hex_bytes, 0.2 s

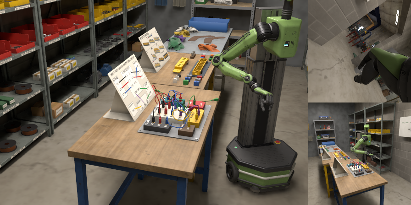R 697 883 1972, -2 83 -56, 65 -41 -63, 13, tips 15 27 125, 15 66 126, 6 44 74, -10 40 66. Base. Camera 1676, 0 40 92, 100 -1 0

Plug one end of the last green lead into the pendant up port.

82E7D1864800800800DD6800800800800800800800800800800800800800800800
